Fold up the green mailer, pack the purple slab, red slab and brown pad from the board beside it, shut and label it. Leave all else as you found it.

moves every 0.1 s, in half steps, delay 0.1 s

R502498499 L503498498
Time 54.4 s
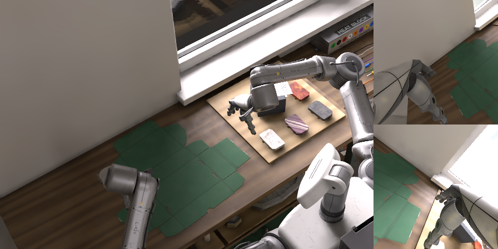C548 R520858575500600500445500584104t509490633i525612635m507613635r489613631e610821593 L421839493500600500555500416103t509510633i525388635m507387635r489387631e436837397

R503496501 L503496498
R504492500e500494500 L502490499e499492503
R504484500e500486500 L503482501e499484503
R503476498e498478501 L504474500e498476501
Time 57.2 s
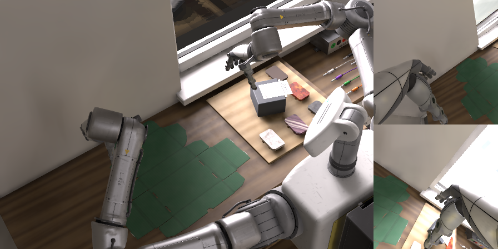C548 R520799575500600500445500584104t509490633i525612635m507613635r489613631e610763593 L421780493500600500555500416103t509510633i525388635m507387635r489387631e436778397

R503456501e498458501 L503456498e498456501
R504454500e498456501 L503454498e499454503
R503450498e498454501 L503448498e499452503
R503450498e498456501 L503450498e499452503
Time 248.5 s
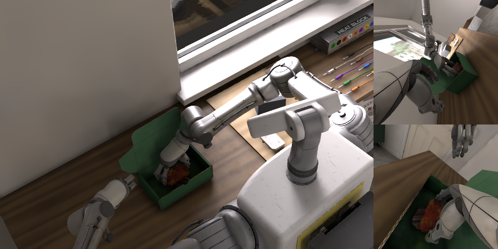C548 R459884539501600500415501447085t510501634i526601636m507602635r489546560e558798565 L419853501492579560431539440055t513485634i525413636m507414635r489456571e409794374

R503512499t499516500
R504506499t499516500
Rt499516501
Rt499516501i499491501
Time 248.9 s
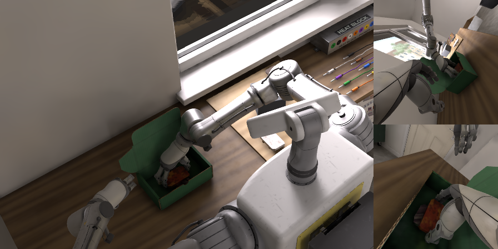C548 R459887539501600500415501447085t510501634i526601636m507602635r489546560e558799565 L419853501492579560431539440055t513485634i525413636m507414635r489456571e409794374

R503496499t499516501
Rt499516501
Rt499516501
Rt499516501
R504498499t499516500
Rt499516500
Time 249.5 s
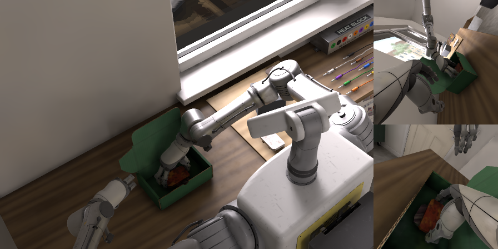C548 R459887539501600500415501447085t510501634i526601636m507602635r489546560e558799565 L419853501492579560431539440055t513485634i525413636m507414635r489456571e409794374

Rt499516500
R504496501t499516501
Rt499516501
Rt499516501
R503498499t500508500i499496500m500496500
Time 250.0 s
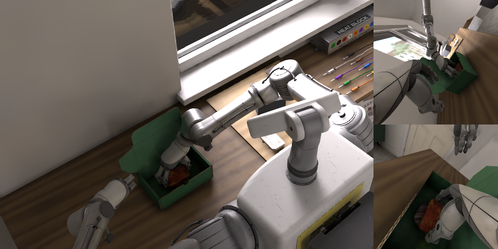C548 R459887539501600500415501447085t510501634i526601636m507602635r489546560e559799565 L419853501492579560431539440055t513485634i525413636m507414635r489456571e409794374

Rt500500499i500501500m500499500
Rt500499500m500501500
hold
R503496499t500500501i500501500m500501500
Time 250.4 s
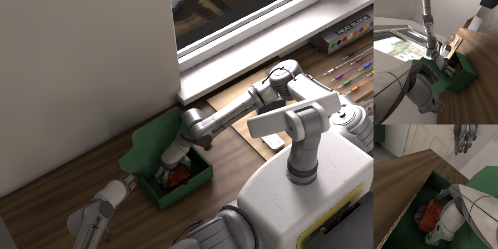C548 R459887539501600500415501447089t510498634i526603636m507603635r489546560e558799565 L419853501492579560431539440055t513485634i525413636m507414635r489456571e409794374

Rt500499500m500502500
Rt499496500i500504500m500505500r500500501
Rt499493499i500507500m500508500r500498505
Ri500507499r500497507
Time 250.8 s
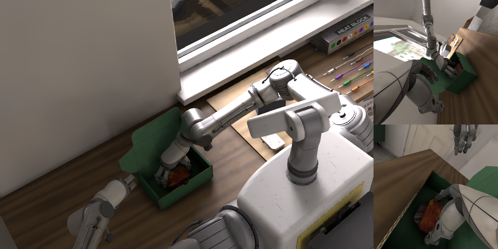C548 R459887539501600500415501447098t509494634i526608636m507609635r489546562e558799565 L419853501492579560431539440055t513485634i525413636m507414635r489456571e409794374

Rr500497507
Rt500498500r500499506
Rr500500504
hold
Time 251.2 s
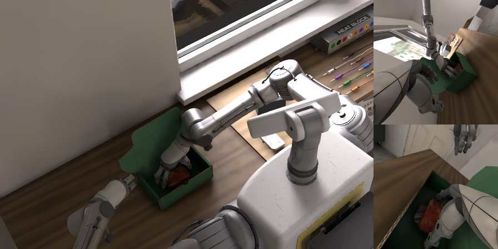C548 R459887539501600500415501447104t509490633i526612635m507612635r489543570e558799565 L419853501492579560431539440055t513485634i525413636m507414635r489456571e409794374

Rr500500501
Rr500500501
hold
R503474499
R503432499
R509402503500502500500
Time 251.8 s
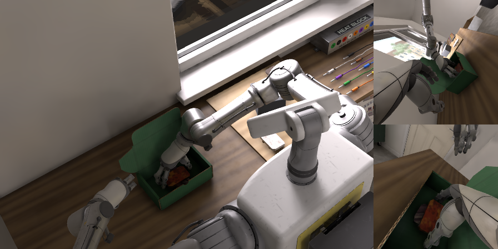C548 R459883539500600500415501447104t509490633i526612635m507612635r489543571e560796566 L419853501492579560431539440055t513485634i525413636m507414635r489456571e409794374

R524400511500506500500
R542418525500512500500e548448527
R566448542500520500500
R584474555498526499500
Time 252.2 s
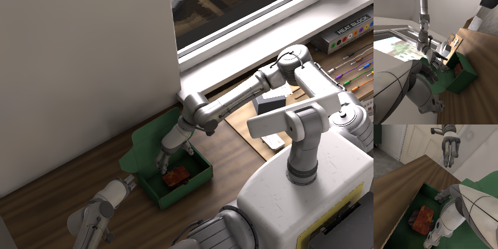C548 R465864543500600501412501453104t509490633i526612635m507612635r489543571e571786572 L419853501492579560431539440055t513485634i525413636m507414635r489456571e409794374

R591488560498528499500
R591490562500528500500
R589492559500528500500
R589492559500528500500
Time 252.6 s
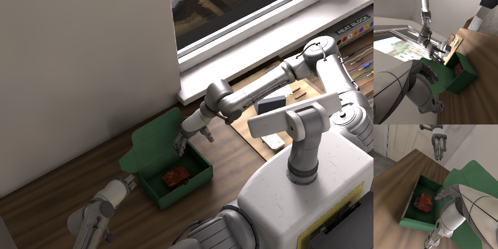C548 R483862556500600501404500471104t509490633i526612635m507612635r489543571e593784574 L419853501492579560431539440055t513485634i525413636m507414635r489456571e409794374

R589492559500528500500
R589492559500528500500
R589492559501528498500e581472486
R586492562501528498500
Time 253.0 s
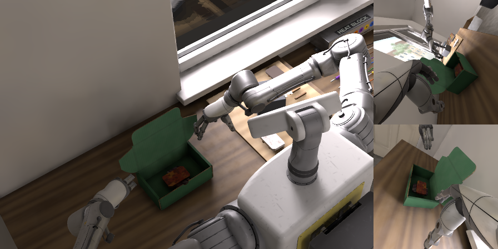C548 R502860569500600500400500492104t509490633i526612635m507612635r489543571e613780571 L419853501492579560431539440055t513485634i525413636m507414635r489456571e409794374

R580494568500530500500
R570496578500530500500
R564498584500528500500
R558498588500528500500
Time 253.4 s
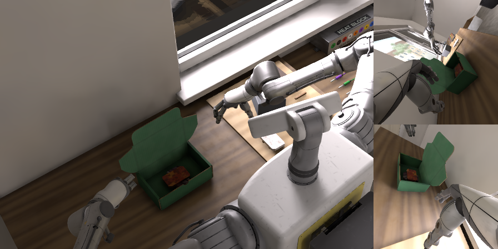C548 R518859584500600500401500513104t509490633i526612635m507612635r489543571e625776567 L419853501492579560431539440055t513485634i525413636m507414635r489456571e409794374

R553498591500528500500
R552498593501528498500
R552498593501528498500
R553498591502528501500
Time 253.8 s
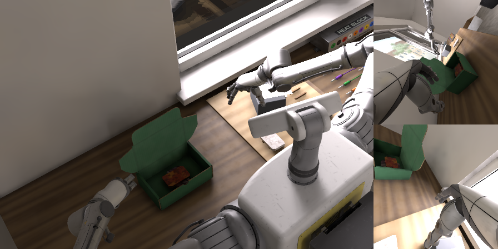C548 R529859604500600499406501533104t509490633i526612635m507612635r489543571e628773566 L419853501492579560431539440055t513485634i525413636m507414635r489456571e409794374

R553498591502528501500e503494499
R555498591503530499500e492494506
R553496591501530498500e490498505
R551498590501528498500e488508504
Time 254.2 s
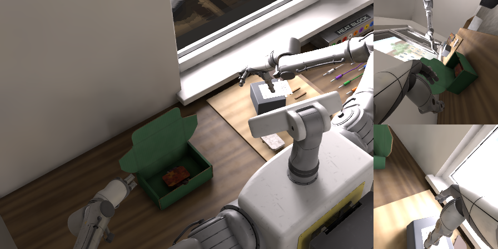C548 R540859623500600499415501552104t509490633i526612635m507612635r489543571e628772566 L419853501492579560431539440055t513485634i525413636m507414635r489456571e409794374

R551498590502528501500e483508507
R551498590502528501500
R552496593503528499500
R551500590503528499500
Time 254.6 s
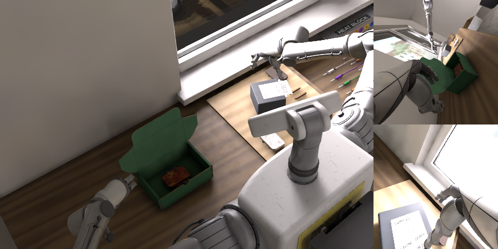C548 R551859643500600499427501569104t509490633i526612635m507612635r489543571e625773568 L419853501492579560431539440055t513485634i525413636m507414635r489456571e409794374

R551502590503528499500
R543524577503524499500
R528558552503516499500
R515564524503510499500
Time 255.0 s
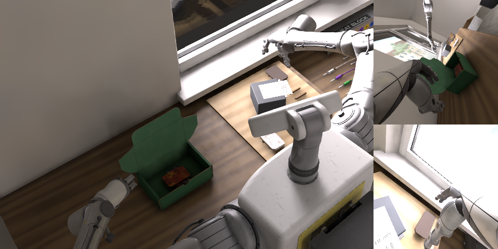C548 R561863660500600499441501581104t509490633i526612635m507612635r489543571e616780570 L419853501492579560431539439055t513485634i525413636m507414635r489456571e409794374

R504536506
R501508498
hold
hold
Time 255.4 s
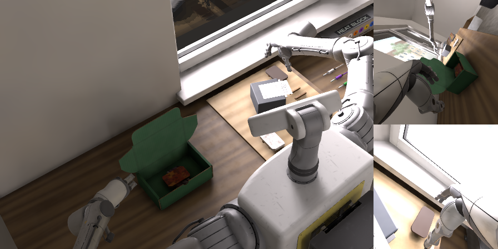C548 R562870663500600500443500582104t509490633i526612635m507612635r489543571e614784570 L419853502492579560431539440055t513485634i525413636m507414635r489456571e409794374

R499498497
R499502497
R499514497
R501530498
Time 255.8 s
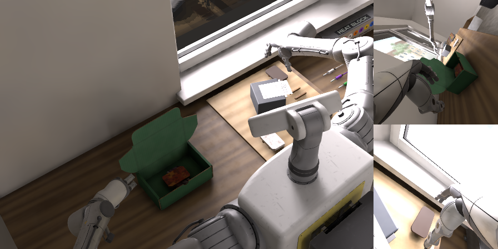C548 R562870663500600500443500582104t509490633i526612635m507612635r489543571e613785570 L419853502492579560431539440055t513485634i525413636m507414635r489456571e409794374

R501540498500502500500
R499540497
R499542496
R501540496500500500500
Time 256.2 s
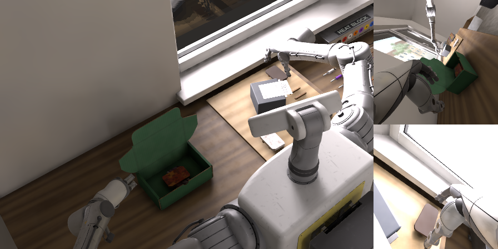C548 R562879663500600500444500583104t509490633i526612635m507612635r489543571e608791569 L419853502492579560431539440055t513485634i525413636m507414635r489456571e409794374

R501534496
R499524497
R499512496
R501502496
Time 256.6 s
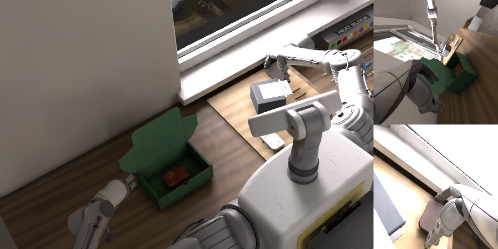C548 R562886663500600499444501583104t509490633i526612635m507612635r489543571e604796569 L419853502492579560431539440055t513485634i525413636m507414635r489456571e409794374

hold
hold
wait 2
R499496496
R498496495e492494504
